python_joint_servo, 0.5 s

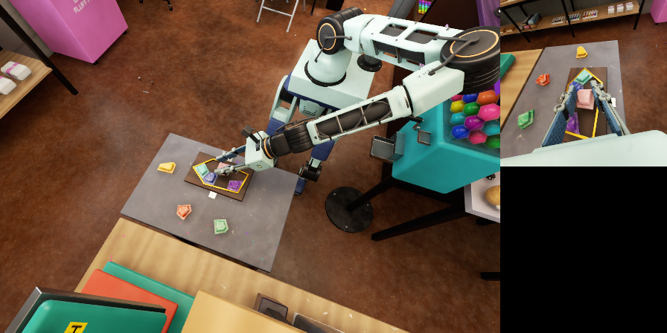R joints -55 64 -63 127 44 5 -138, 484 -185 73, 30 -71 -64, -92 -38 0, 34. Torso joints 397. Base. Camera 757 26 745, -41 -17 -90, -42 91 2
arm.servo_j([-0.967, 1.125, -1.101, 2.224, 0.769, 0.082, -2.415])
arm.gripper.move(0.034)
torso.move(0.397)
base.move(0.000, 0.000, 0.000)

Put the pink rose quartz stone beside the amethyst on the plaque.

arm.servo_j([-0.958, 1.178, -1.088, 2.207, 0.792, 0.100, -2.371])
arm.gripper.move(0.028)
